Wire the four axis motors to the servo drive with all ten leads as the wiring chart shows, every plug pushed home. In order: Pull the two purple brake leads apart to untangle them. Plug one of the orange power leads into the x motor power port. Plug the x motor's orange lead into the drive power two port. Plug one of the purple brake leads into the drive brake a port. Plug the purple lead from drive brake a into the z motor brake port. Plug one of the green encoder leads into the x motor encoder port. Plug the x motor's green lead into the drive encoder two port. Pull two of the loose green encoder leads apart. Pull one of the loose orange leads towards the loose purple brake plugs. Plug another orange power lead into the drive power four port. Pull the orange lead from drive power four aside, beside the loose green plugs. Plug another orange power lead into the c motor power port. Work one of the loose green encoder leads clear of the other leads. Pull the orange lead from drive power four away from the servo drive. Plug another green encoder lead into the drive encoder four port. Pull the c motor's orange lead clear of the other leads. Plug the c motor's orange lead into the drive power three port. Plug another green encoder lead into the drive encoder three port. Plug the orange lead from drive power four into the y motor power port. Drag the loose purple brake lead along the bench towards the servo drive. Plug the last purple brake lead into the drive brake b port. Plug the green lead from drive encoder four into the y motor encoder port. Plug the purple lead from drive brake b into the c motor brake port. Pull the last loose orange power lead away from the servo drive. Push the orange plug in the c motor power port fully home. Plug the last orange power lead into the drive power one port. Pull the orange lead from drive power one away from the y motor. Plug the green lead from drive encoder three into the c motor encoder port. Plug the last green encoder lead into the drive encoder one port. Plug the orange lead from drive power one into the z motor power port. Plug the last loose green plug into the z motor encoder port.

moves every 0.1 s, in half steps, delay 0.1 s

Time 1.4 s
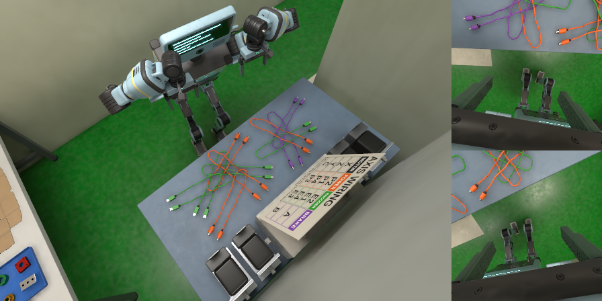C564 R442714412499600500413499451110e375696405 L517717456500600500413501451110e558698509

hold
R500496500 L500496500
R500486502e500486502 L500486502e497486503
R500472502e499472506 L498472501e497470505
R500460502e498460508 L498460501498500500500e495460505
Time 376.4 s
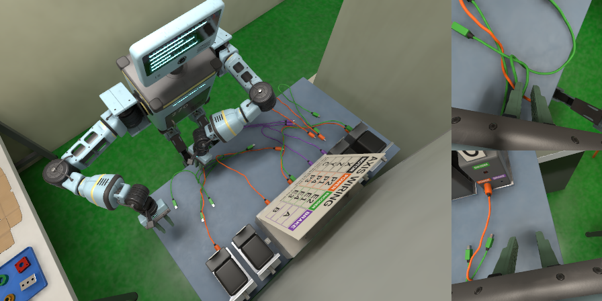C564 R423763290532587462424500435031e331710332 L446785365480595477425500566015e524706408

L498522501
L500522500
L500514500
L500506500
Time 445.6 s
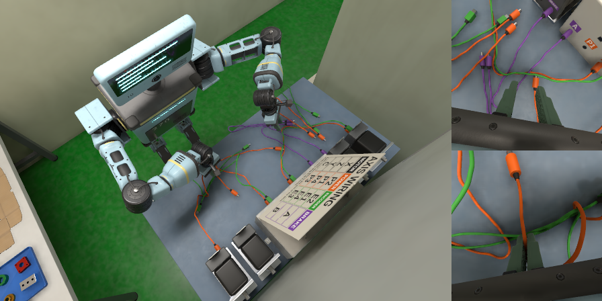C564 R465788357513599489438500422004e408711309 L547759405541591490475500403031e537705487

R495508503
hold
R500500500
hold
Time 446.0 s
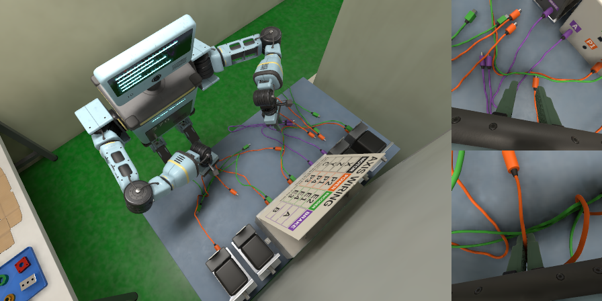C564 R464789358513599489437500422004e408712309 L547759405541591490475500403031e537705487

hold
hold
R500500500500500500527
hold
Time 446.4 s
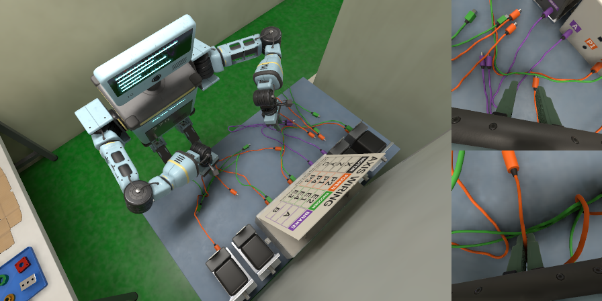C564 R464789358513599489437500422004e408712309 L547759405541591490475500403031e537705487

hold
hold
hold
hold
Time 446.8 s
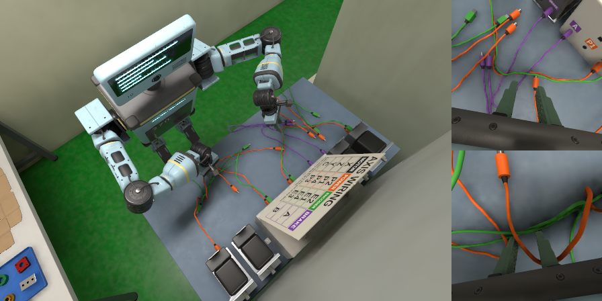C564 R464789358513599489437500422031e408712309 L547759405541591490475500403031e537705487

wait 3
R500492500
R500480500e500480500
R500462500
R502448499498500500500
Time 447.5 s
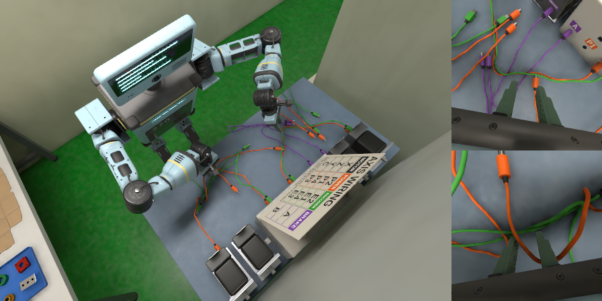C564 R464787358513599489437500423031e408710309 L547759405541591490475500403031e537705487

R511452488495502495500
R524462477492504492500
R542482463487506485500
R556498450482506479500e507494506
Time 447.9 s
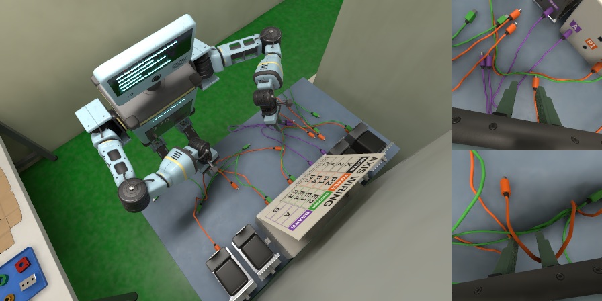C564 R467778355516598486436499424031e407704308 L547759405541591490475500403031e537705487

R557508444481508479500e511500507
R554508447480508481500e513504507
R541508461485506486500e511506507
R527504476490502489500
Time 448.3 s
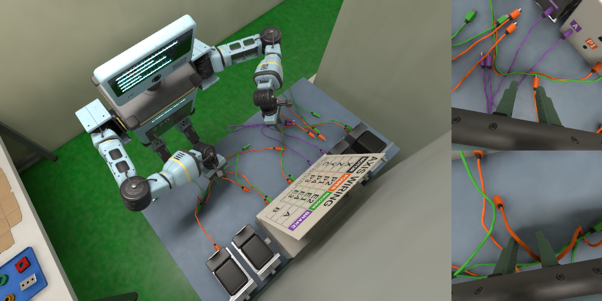C564 R480779343530590470431499428031e410704310 L547759405541591490475500403031e537705487

R511502488
R503502497
hold
hold
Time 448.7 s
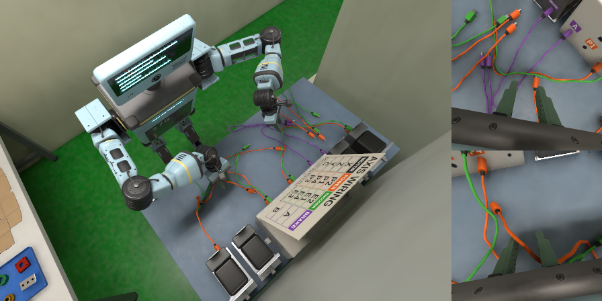C564 R483779341533589467431499428031e410704310 L547759405541591490475500403031e537705487

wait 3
R498500500
R498500500500502500500
hold
hold
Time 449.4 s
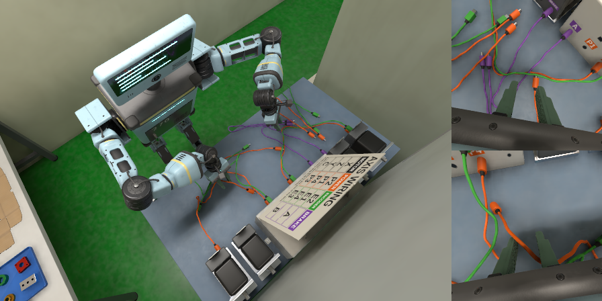C564 R482779341533589467430499428031e410704310 L547759405541591490475500403031e537705487

hold
R500500502500494500490
R501500502502490500490
R501500502503484503490
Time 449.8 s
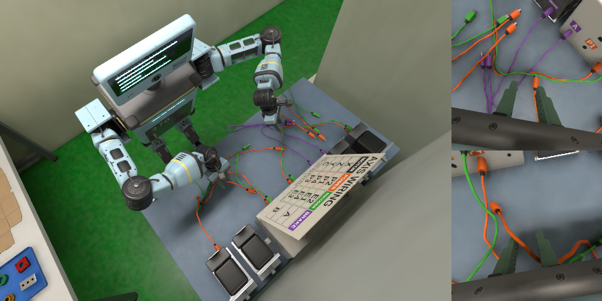C564 R482779341533589468431499427029e410704310 L547759405541591490475500403031e537705487

R501500502505476505490
R499500504504472507491
R499500504504472507494
R494504507506476508495e493492496
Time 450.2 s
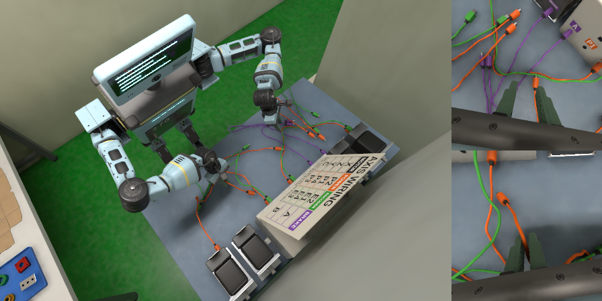C564 R482779342535591477446499416005e406704308 L547759405541591490475500403031e537705487

R485508509506482510500e493494496
R474514514505494512500e495502497
R464518520507506512500e500506500
R457524524507512512490
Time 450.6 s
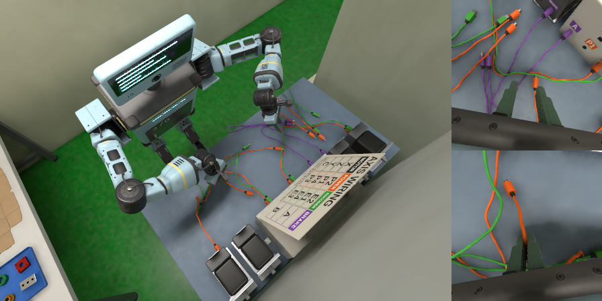C564 R478781344529594485455500411005e405704307 L547759405541591490475500403031e537705487

R457524524507514512500
R459526525505514512500
R465526526506512510500
R468528529506510510500
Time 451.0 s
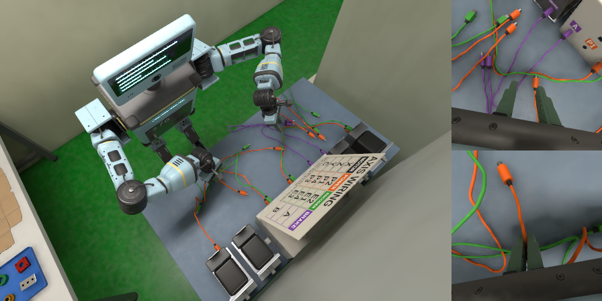C564 R470786349521597486447500415005e405706307 L547759405541591490475500403031e537705487

R471526526504510507540
R474522522503508505540
R482516516503506505540
R491510510501504502535
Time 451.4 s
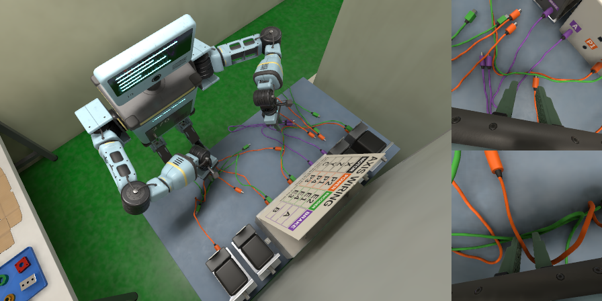C564 R463792355514598489441499420034e406711308 L547759405541591490475500403031e537705487

R497504503
hold
hold
hold
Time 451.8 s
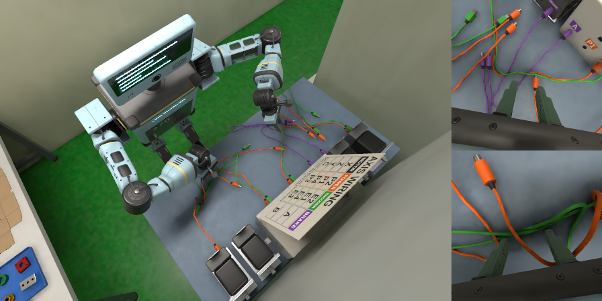C564 R462793356514598489440499420062e407712308 L547759405541591490475500403031e537705487

R500498500500498500500
R500494500500488500500e500488500
R500490502500476500500
R501482502500462500500
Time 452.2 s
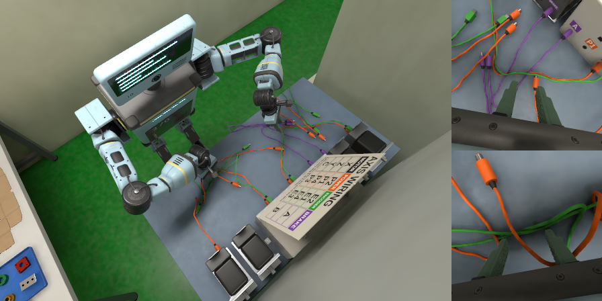C564 R462792356514598490445499417062e406710308 L547759405541591490475500403031e537705487

R502472500502452500500
R500460500502460500500
R500452502500472500500e490462498
R500448502
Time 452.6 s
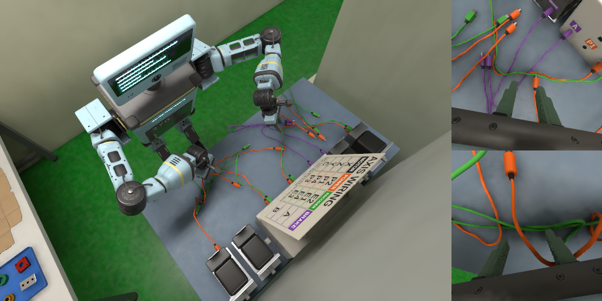C564 R463786356516599495469500405062e404706306 L547759405541591490475500403031e537705487

R500448500500496500500
R500458500
R500472500
hold
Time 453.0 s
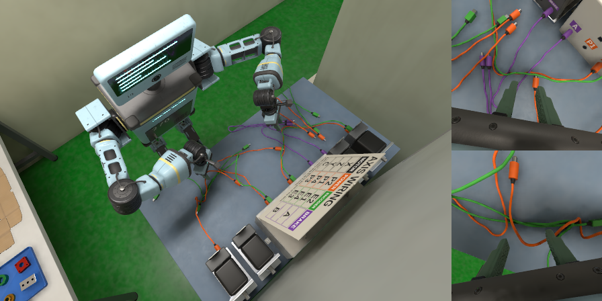C564 R462776356517599496476500403062e402699306 L547759405541591490475500403031e537705487

R500498500
hold
R500500500
R502500500500500500469
R517506498499504496500
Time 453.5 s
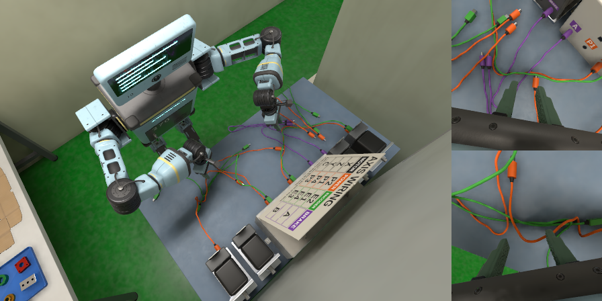C564 R462774356516599496476500403062e401698306 L547759405541591490475500403031e537705487

R534512494496506491500
R558520490494512482500
R582526485492518473500e535520519
R593530484489520469500
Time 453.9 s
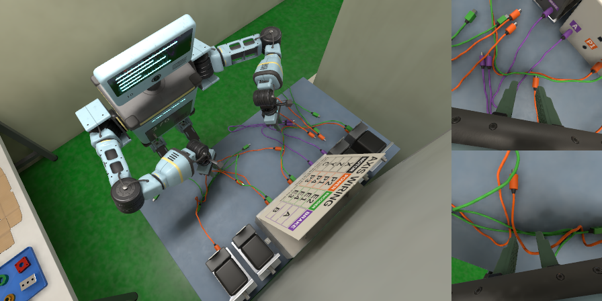C564 R470777355523597492471499404031e405700307 L547759405541591490475500403031e537705487

R593530482487520470500
R582534483489518477500
R569534486492512482500
R546528491495506488500
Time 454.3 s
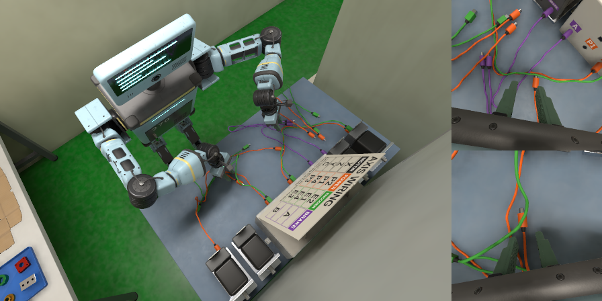C564 R491785351541589479456499410031e416710314 L547759405541591490475500403031e537705486

R522520495e514512512
R509510498
hold
hold
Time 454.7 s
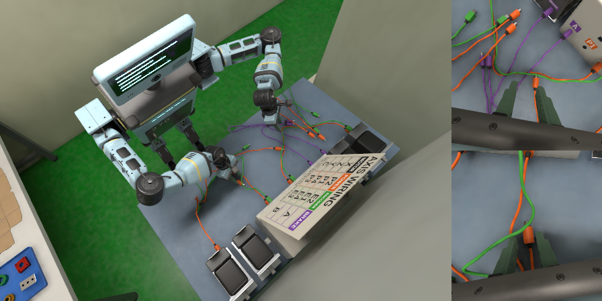C564 R496788350544587477454499411031e417711316 L547759405541591490475500403031e537705487

hold
R500508498500504500500
R502516499500506500500
R505526497500508500500
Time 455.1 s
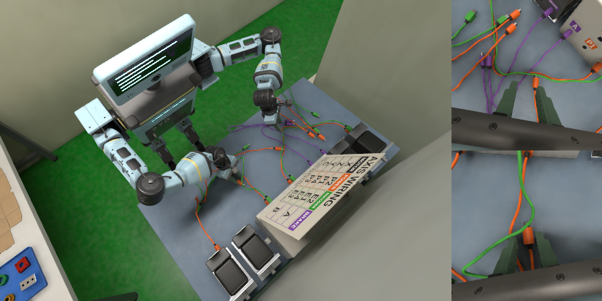C564 R496790350543587476452499412031e418713316 L547759405541591490475500403031e537705487

R505532495500510500500
R503532495
R505528497
R502522499
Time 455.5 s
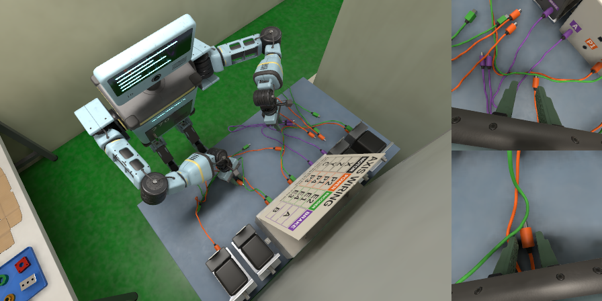C564 R497796349542587474449500414031e419718318 L547759405541591490475500403031e537705487

R502514500
hold
R500502500
R500502500500502500469
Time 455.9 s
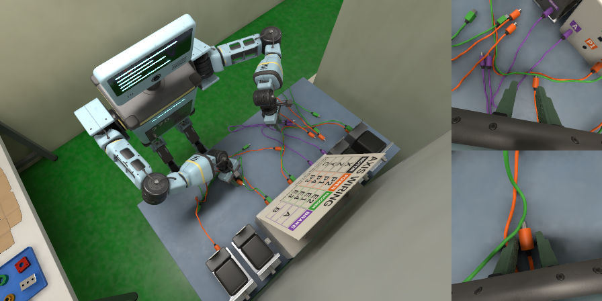C564 R497798350542587474449500414031e419719318 L547759405541591490475500403031e537705487

Re502494500
R500502498500500500500
hold
hold
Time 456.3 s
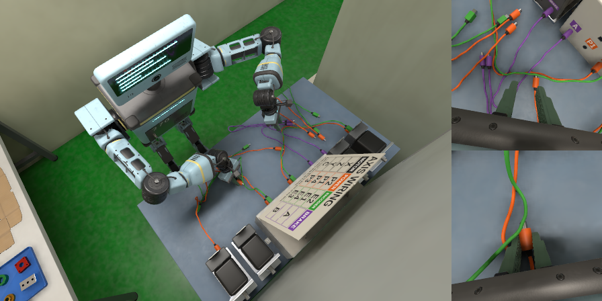C564 R497798350543587474448500414019e420718319 L547759405541591490475500403031e537705487

hold
R499484498
R497464495500502500500
R490440481500506500500
R478426464500512500500e473448475
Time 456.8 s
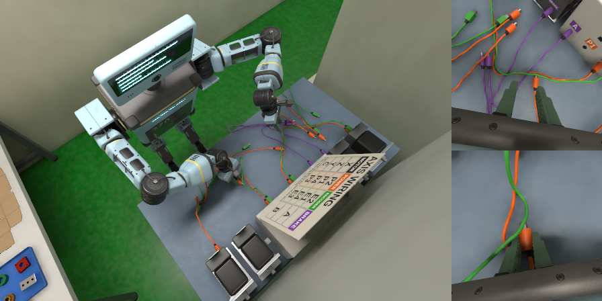C564 R497793349542587474447500415019e418714316 L547759405541591490475500403031e537705487

R465424442500522500500e463444468
R457430425500532500500e453452466
R452438420500532500500e445460464
R455442423498528500500e446462468
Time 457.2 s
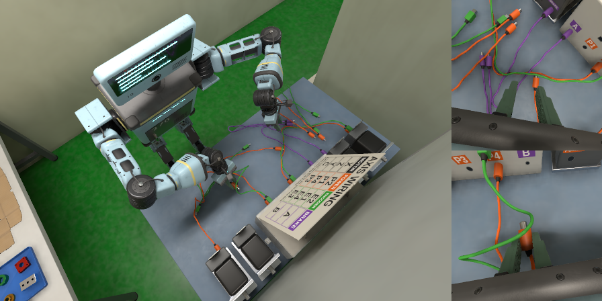C564 R489777335537587466433500426019e408703309 L547759405541591490475500403031e537705487

R463460441498520500500e458474477
R478472464500512500500
R490486483
R497496495
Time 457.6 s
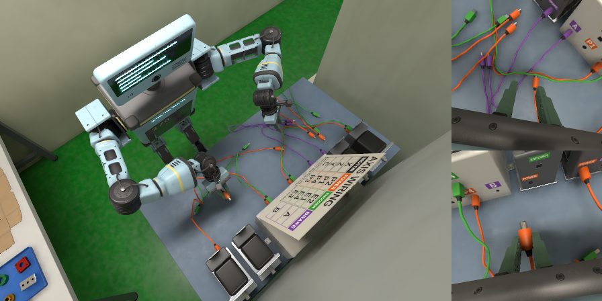C564 R482769325533586462424500435019e401700306 L547759405541591490475500403031e537705487

hold
hold
hold
hold
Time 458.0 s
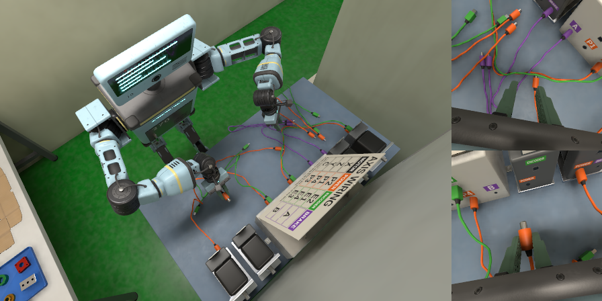C564 R482769324533586462424500435019e401699305 L547759405541591490475500403031e537705487

B500501500
B500504500
B500508500
B500513500
